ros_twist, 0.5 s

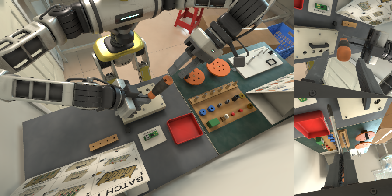R 408 -83 1005, 7 76 -64, -100 9 0, 5. L 418 14 1112, -6 -64 -77, -6 -77 64, 50. Base. Camera 607 -212 1451, -40 26 -88, 48 88 5

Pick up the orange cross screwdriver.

right_twist: {linear: {x: 0.000, y: 0.000, z: 0.000}, angular: {x: 0.00, y: 0.00, z: 0.00}}
right_gripper: {position: 0.000}
left_twist: {linear: {x: -0.006, y: -0.056, z: -0.066}, angular: {x: 0.00, y: 0.00, z: 0.00}}
left_gripper: {position: 0.050}
cmd_vel: {linear: {x: 0.000, y: 0.000}, angular: {z: 0.000}}
